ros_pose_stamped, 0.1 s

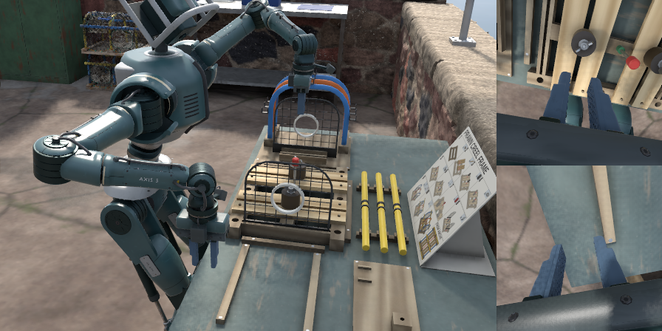R 264 -463 121, 2 0 -100, 100 -4 2, 34. L 430 172 285, 1 1 -100, -2 -100 -1, 21. Base. Camera 512 -1406 826, -14 89 -43, 99 17 2
right_pose: {position: {x: 0.2636, y: -0.4625, z: 0.1207}, orientation: {x: 0.721, y: 0.693, z: 0.006, w: 0.006}}
right_gripper: {position: 0.0339}
left_pose: {position: {x: 0.4303, y: 0.1717, z: 0.2855}, orientation: {x: -1.000, y: 0.012, z: -0.003, w: 0.005}}
left_gripper: {position: 0.0210}
base: {forward: 0.0000, left: 0.0000, turn_left: 0.000}

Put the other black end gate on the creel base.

right_pose: {position: {x: 0.2635, y: -0.4624, z: 0.1209}, orientation: {x: 0.721, y: 0.693, z: 0.005, w: 0.006}}
left_pose: {position: {x: 0.4316, y: 0.2268, z: 0.2860}, orientation: {x: -1.000, y: 0.012, z: -0.002, w: 0.011}}
left_gripper: {position: 0.0225}
base: {forward: 0.0000, left: -0.0003, turn_left: 0.000}
